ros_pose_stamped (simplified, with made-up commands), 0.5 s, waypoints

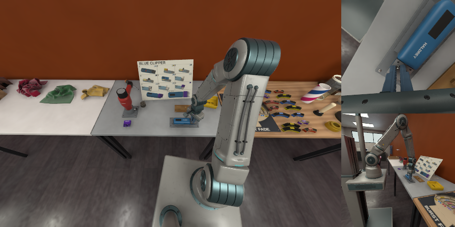R 457 73 40, 1 -1 -100, 66 75 0, 7. Base. Camera -4 161 730, 58 10 -81, 16 -99 0
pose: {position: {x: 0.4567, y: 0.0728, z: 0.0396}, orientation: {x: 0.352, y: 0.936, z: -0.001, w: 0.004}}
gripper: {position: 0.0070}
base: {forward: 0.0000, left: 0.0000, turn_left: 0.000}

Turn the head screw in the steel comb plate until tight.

pose: {position: {x: 0.4493, y: 0.0723, z: 0.0394}, orientation: {x: 0.826, y: 0.564, z: -0.001, w: 0.002}}
gripper: {position: 0.0000}
